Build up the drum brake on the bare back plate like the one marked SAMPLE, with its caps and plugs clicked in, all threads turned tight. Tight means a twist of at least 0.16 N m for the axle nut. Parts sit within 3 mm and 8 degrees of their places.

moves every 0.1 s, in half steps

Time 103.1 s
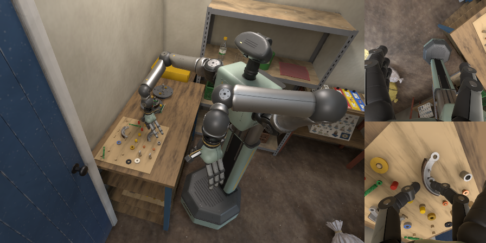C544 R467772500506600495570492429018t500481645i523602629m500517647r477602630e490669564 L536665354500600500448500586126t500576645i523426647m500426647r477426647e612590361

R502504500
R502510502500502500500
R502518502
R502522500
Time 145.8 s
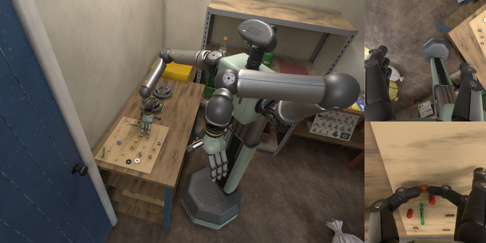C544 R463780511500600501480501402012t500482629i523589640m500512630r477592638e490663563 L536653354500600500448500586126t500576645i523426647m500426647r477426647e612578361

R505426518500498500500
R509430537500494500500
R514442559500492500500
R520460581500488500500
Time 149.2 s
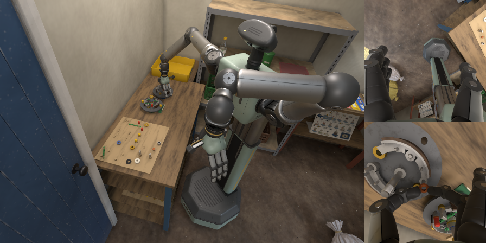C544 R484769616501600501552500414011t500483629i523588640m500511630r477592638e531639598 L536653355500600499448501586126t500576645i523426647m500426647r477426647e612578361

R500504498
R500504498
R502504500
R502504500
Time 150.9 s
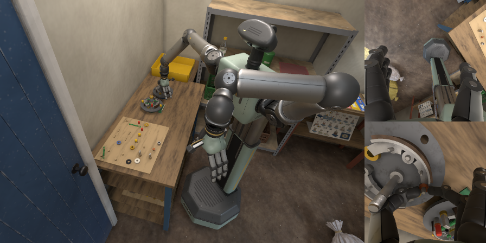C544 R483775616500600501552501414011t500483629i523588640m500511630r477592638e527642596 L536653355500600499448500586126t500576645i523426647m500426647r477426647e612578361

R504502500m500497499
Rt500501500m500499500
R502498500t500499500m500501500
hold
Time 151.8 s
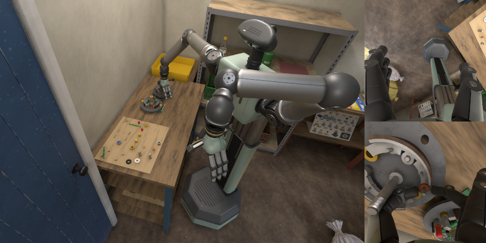C544 R483776616500600501552501414019t500480629i523594636m500517630r477595635e526643596 L536653355500600499448500586126t500576645i523426647m500426647r477426647e612578361

Ri500504496r500506495
Ri500505496
hold
hold
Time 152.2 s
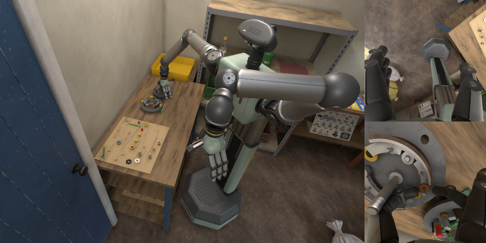C544 R483776616500600501552501414022t500479629i523595636m500519630r477602630e526643596 L536653355500600499448501586126t500576645i523426647m500426647r477426647e612578361

R502492500i500505496
R502486500
R504472500e521492509
R504458500i500504496
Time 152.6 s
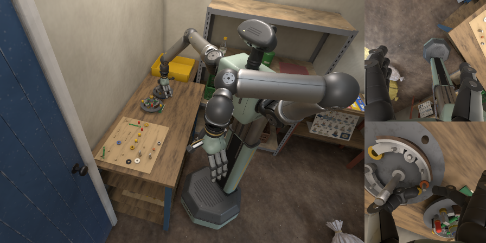C544 R483771616500600501552501414022t500479629i523599633m500519630r477602630e529641597 L536653355500600499448501586126t500576645i523426647m500426647r477426647e612578361

R502444498i500504496
R504436500
R504440498
R502452498
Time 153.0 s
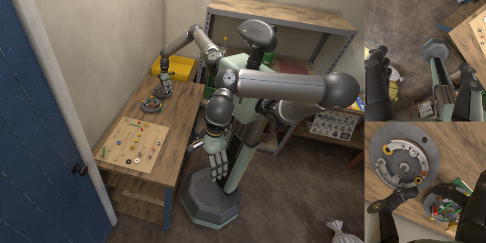C544 R484759616500600501551501414022t500479629i523598633m500519630r477602630e536636599 L536653354500600499448501586126t500576645i523426647m500426647r477426647e612578361

R502468500
R502482500
hold
hold
hold
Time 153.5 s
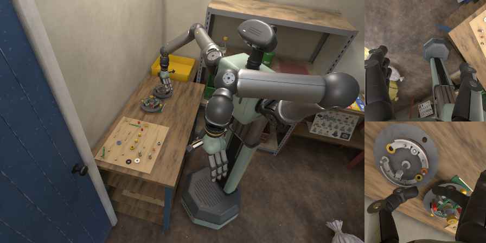C544 R483756616501600501551501414022t500479629i523598633m500519630r477602630e538634600 L536653355500600499448501586126t500576645i523426647m500426647r477426647e612578361

Rt500498502m500502502
Rt500487511m500514511
Rt500467518m500534517
Rt500453515i500503498m500543515
Rt500457507m500538507
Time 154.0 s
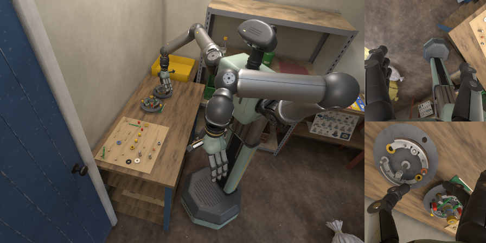C544 R483756616501600501551501414060t500462643i523598633m500540645r477602630e538634600 L536653354500600499448500586126t500576645i523426647m500426647r477426647e612578361

Rt500471499i500504496m500526499
Rt500485497
Rt500494498i500502498
hold
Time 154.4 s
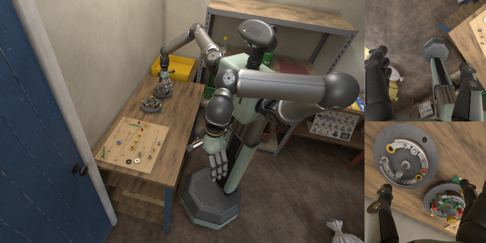C544 R483756616501600501551501414126t500425645i523602629m500573647r477602630e538634600 L536653355500600499448501586126t500576645i523426647m500426647r477426647e612578361

R502494496500498500500t500503500m500496500
R501488490t500506500m500492500
R502478476500494500500t500509499m500490500
R501470456500488500500t500510499m500490500e520492505
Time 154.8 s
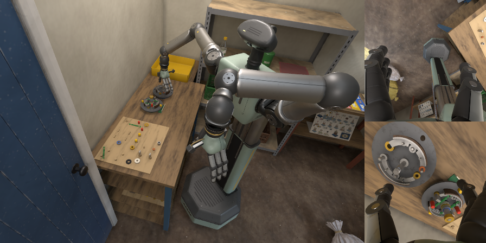C544 R483754615501600501553500415120t500430646i523603629m500567647r477602630e539632600 L536653355500600499448501586126t500576645i523426647m500426647r477426647e612578361

R501468432500480500500t500509499m500490500
R497474408500470500500t500508500m500489500
R496484394500464500500t500507500m500488500
R495492382500458500500t500507500m500488500
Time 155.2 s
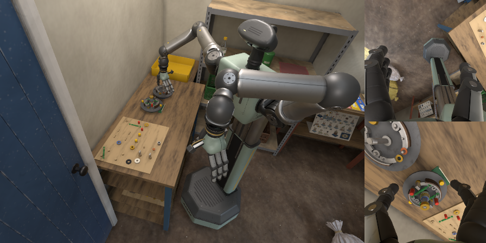C544 R482749595501600501570500429095t500441645i523603629m500553647r477602630e541631600 L536653354500600499448500586126t500576645i523426647m500426647r477426647e612578361

R495498376500454500500t500507500m500488500
R497500378500452500500t500507500m500488500
R497498376500448500500t500508500m500488500e451530488
R497498378500450498500t500509500m500488500e443536484
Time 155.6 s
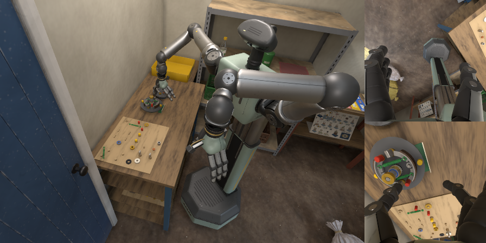C544 R481749567501600502591500459074t500448645i523603629m500539647r477602630e532634598 L536653354500600499448501586126t500576645i523426647m500426647r477426647e612578361

R495498376500450500500t500510500m500488500e434540477
R495498376500450500500t500510500m500488500
R495498376500448500500t500509500m500490500
R495498378500450500500t500509500m500495500
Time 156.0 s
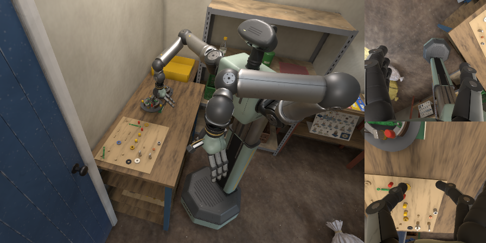C544 R479749540501600502600499498050t500458645i523603629m500526647r477602630e517643591 L536653354500600499448501586126t500576645i523426647m500426647r477426647e612577361

R497500378500450498500t500510500m500496500
R497504376500450498500t500511500
R497512376500450500500t500512500
R497524376500450500500t500502499m500497499e419546406
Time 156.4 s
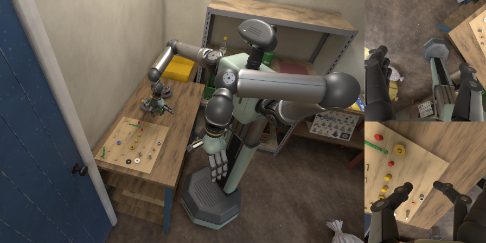C544 R478751512502600502593498535036t500469645i523603629m500522647r477602630e499655576 L536653354500600499448501586126t500576645i523426647m500426647r477426647e612577361

R497540376498450500500t500504499i500497503m500493498r500497502e422534391
R495554378500452500500t500503500i500500501m500501500r500501499e429530383
R498564384500458500500t500505500m500502501r500501499e445540382
R498568388500462502500t500505500i500501499e459544381
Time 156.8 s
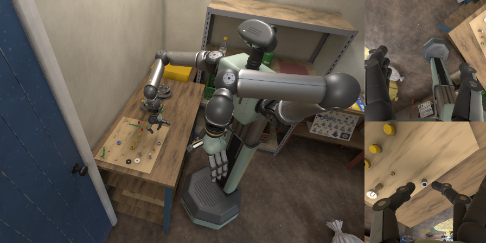C544 R477763485502600502575497566030t500473645i523602630m500520646r477602630e484663550 L536653354500600499448501586126t500576645i523426647m500426647r477426647e612578361

R499562404500468502500t500502499m500498499
R499552426498476500500t500502500m500501500
R500538450498486500500i500502498
R502520474498492502500
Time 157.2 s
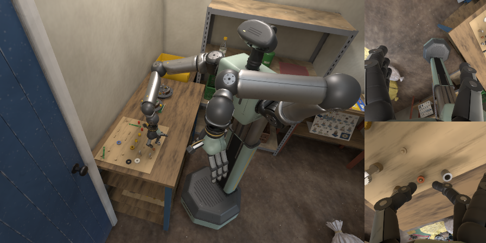C544 R477775467502600503561497579028t500475645i523601631m500521646r477602629e480671532 L536653354500600500448500586126t500576645i523426647m500426647r477426647e612578361

R501508488
hold
R502500498500500500500
hold
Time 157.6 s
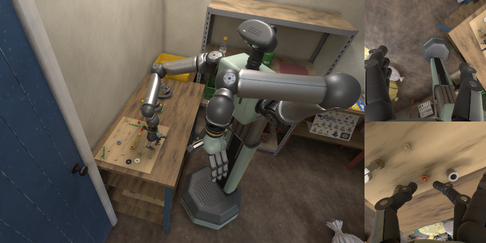C544 R477776466501600502559498580028t500476645i523601631m500522647r477602629e480672530 L536653354500600500448500586126t500576645i523426647m500426647r477426647e612578361

hold
hold
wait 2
R502498502
R502498504
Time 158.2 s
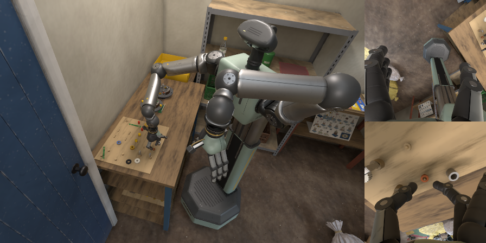C544 R477776466501600503559497580028t500476645i523601631m500522647r477602629e480672530 L536653354500600500448500586126t500576645i523426647m500426647r477426647e612578361

hold
hold
hold
R500506500
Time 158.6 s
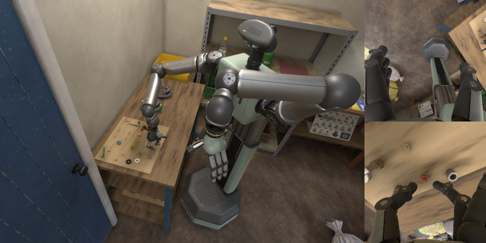C544 R477777466501600502559498580028t500476645i523601631m500522647r477602629e480672530 L536653354500600500448500586126t500576645i523426647m500426647r477426647e612578361

R500512500
R500518500
R500522500
R502520502
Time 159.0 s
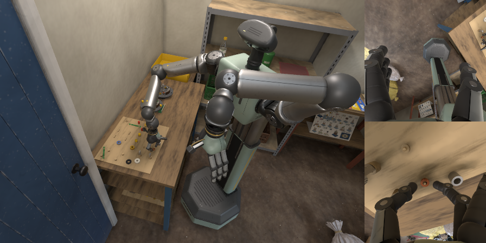C544 R476781466501600503559497580028t500476645i523601631m500522647r477602629e481674529 L536653354500600500448500586126t500576645i523426647m500426647r477426647e612578361

R502516502
R502512502
R502508500
hold
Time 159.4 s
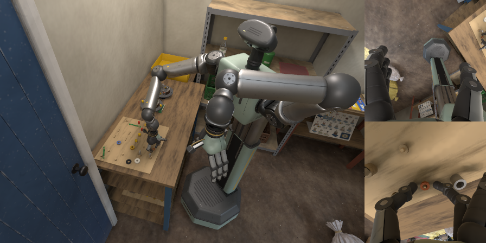C544 R476784466501600503559498580028t500476645i523601631m500522647r477602629e481675528 L536653354500600500448500586126t500576645i523426647m500426647r477426647e612578361

hold
R502500502t500501500i500502498m500498500
Rt500505500m500495500
Rt500508500m500491500
Rt500508500m500496500
Rt500504499i500501499m500494498r500499501
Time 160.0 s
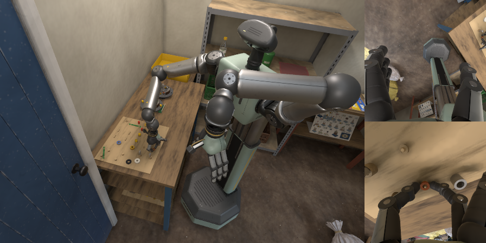C544 R476784466501600502559498580017t500481645i523600631m500516647r477602629e481675528 L536653354500600500448500586126t500576645i523426647m500426647r477426647e612578361

Rt500507498i500498502m500490496r500494505
Ri500494505m500489496
Ri500493506m500491497r500494505
Ri500493505m500493498r500494505
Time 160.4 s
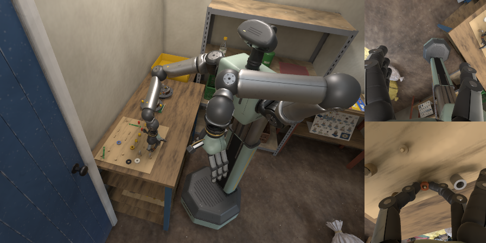C544 R476784466501600502559498580012t500483644i523594636m500513646r477596634e481675528 L536653354500600500448500586126t500576645i523426647m500426647r477426647e612578361

Ri500494504r500493505
Ri500496503r500493505
Rt500506498i500494503r500493504
R502498500i500495503m500492497r500493504
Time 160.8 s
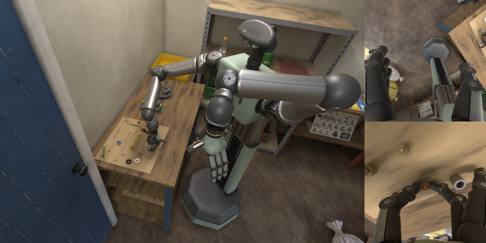C544 R476784466501600503559498580012t500483644i523587641m500514646r477588640e481675528 L536653354500600500448500586126t500576645i523426647m500426647r477426647e612578361

R502496500i500497502r500493504
R502492500i500496502r500493504
R500490502
R500488504i500498501r500496502
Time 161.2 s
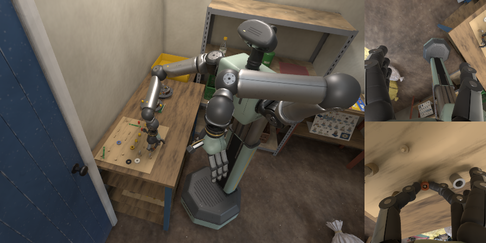C544 R476782466501600503559497580012t500484644i523583643m500514646r477581644e481675529 L536653354500600500448500586126t500576645i523426647m500426647r477426647e612578361

R503482508i500498501r500497501
R504464522
R503446540500498500500
R503430564i500498501r500499500
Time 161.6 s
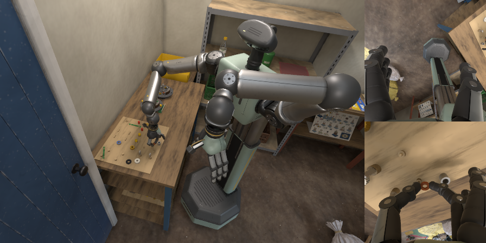C544 R476773472501600502559498581012t500484644i523582644m500514646r477579645e481671535 L536653354500600500448500586126t500576645i523426647m500426647r477426647e612578361

R502420588500496500500
R504420606500494500500
R505426620500494498500
R505446622500494498500
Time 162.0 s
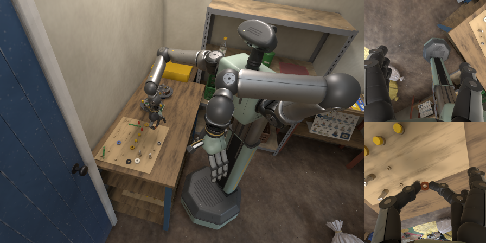C544 R476757496501600502556498583012t500484644i523581644m500514646r477578645e487659558 L536653354500600500448500586126t500576645i523426647m500426647r477426647e612578361

R503464622500492500500
R503480624502490500500
R505492622502490500500
R505498622500490500500
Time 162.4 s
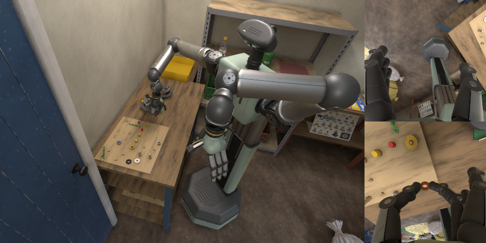C544 R476753520500600503550497586012t500484644i523581644m500514646r477578645e502651580 L536653354500600500448500586126t500576645i523426647m500426647r477426647e612578361

R505498624500488500500
R505498622502486500500
R505498622502484500500
R505498622500484500500e569476539
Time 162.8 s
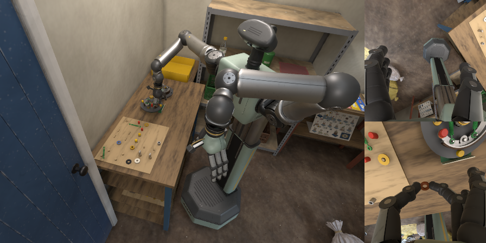C544 R477753552501600504539496592012t500484644i523581644m500514646r477578645e519644593 L536653355500600500448500586126t500576645i523426647m500426647r477426647e612578361

R505498622500486500500
R505498622500486500500
R505498622502486500500
R505498622502486502500
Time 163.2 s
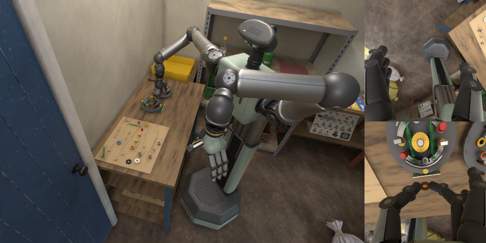C544 R477753580501600504529496595012t500484644i523581644m500514646r477578645e532638598 L536653355500600499448500586126t500576645i523426647m500426647r477426647e612578361

R505498622500486502500e533488510
R505496622500488500500e523494506
R505496624500490500500e512494503
R505498622502492500500e500498500
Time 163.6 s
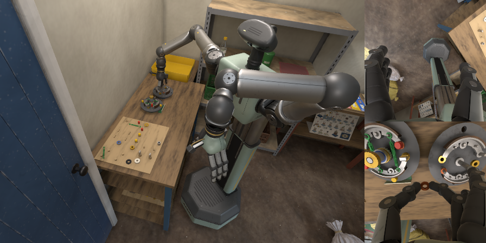C544 R478752607501600503521496598012t500484644i523581644m500514646r477578645e538636600 L536653355500600500448500586126t500576645i523426647m500426647r477426647e612578361

R505498622502494502500
R504498616500494502500
R506500612502494500500e461498487
R503508594502496500500e449500482
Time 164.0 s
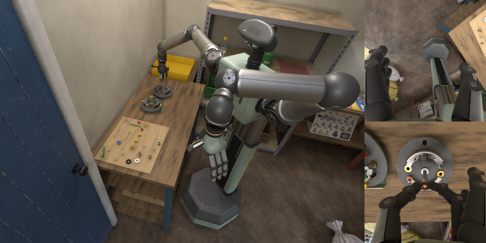C544 R479752633501600504517496599012t500484644i523581644m500514646r477578645e533636598 L536653355500600499448500586126t500576645i523426647m500426647r477426647e612578361

R503518574e453514483
R504532550502498500500e457526483
R504544528e463532485
R505548514
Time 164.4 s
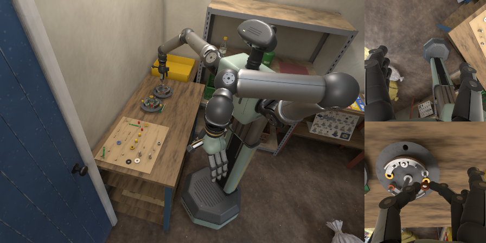C544 R479761643502600504515496599012t500484644i523581644m500514646r477578645e523641595 L536653354500600499448501586126t500576645i523426647m500426647r477426647e612578361

R502542504500500502500
R502528500
R504514500
R504504500
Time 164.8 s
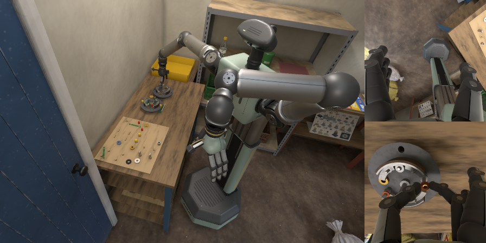C544 R479766643501600504515496599012t500484644i523581644m500514646r477578645e520645593 L536653355500600499448500586126t500576645i523426647m500426647r477426647e612578361

R502500498
hold
hold
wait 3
R504496498
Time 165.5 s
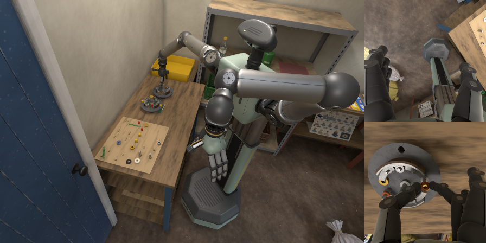C544 R478767643501600504515496599012t500484644i523581644m500514646r477578645e520646593 L536653355500600499448501586126t500576645i523426647m500426647r477426647e612578361

hold
hold
hold
R502502498
R502506498
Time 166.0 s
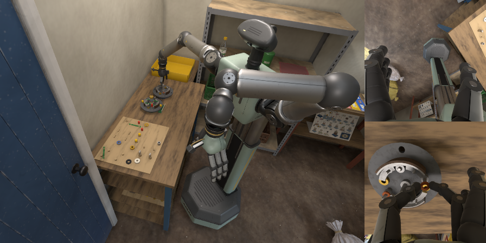C544 R478767642501600504515496599012t500484644i523581644m500514646r477578645e520645593 L536653355500600499448500586126t500576645i523426647m500426647r477426647e612578361

R504506500
R504506500
R502506498
R502504500
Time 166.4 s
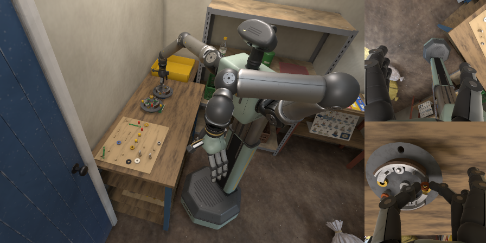C544 R478769642501600504515496599012t500484644i523581644m500514646r477578645e519647593 L536653355500600499448501586126t500576645i523426647m500426647r477426647e612578361

R502502500
R502500500500500502500
hold
R504498500
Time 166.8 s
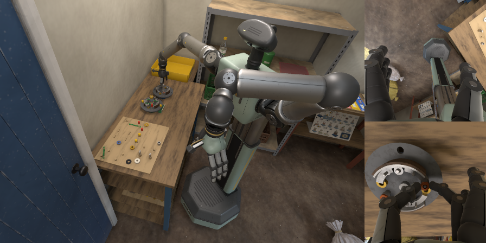C544 R478770643500600504515496599012t500484644i523581644m500514646r477578645e519647592 L536653355500600499448501586126t500576645i523426647m500426647r477426647e612578361

hold
hold
R502500500
R502504498
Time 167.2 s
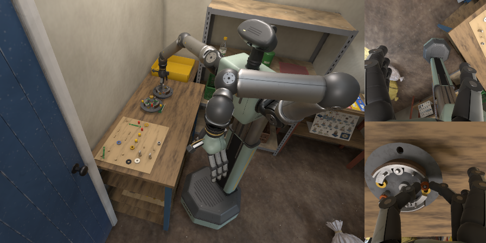C544 R478770643500600504515496599012t500484644i523581644m500514646r477578645e519647592 L536653354500600499448500586126t500576645i523426647m500426647r477426647e612578361

R504508498
R504512500
R502510500
R504508498
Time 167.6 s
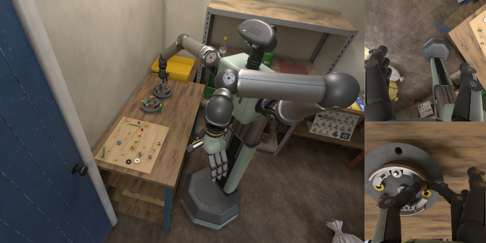C544 R478773643500600504515496599012t500484644i523581644m500514646r477578645e517649592 L536653355500600499448501586126t500576645i523426647m500426647r477426647e612578361

R504504498
R502502498t500504498m500494498
R502500500t500501500m500498500
Rt500499500m500501500
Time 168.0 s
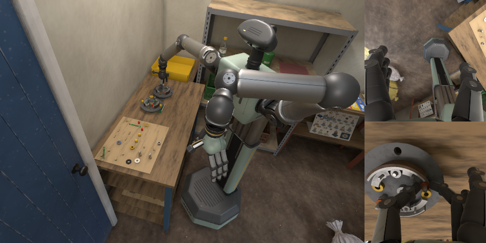C544 R478773643500600504515496599013t500483644i523581644m500514646r477578645e517650591 L536653354500600500448500586126t500576645i523426647m500426647r477426647e612578361

hold
Rt500499500m500501500
Rt500499500m500501500
Rt500497500i500501499m500503500r500502499
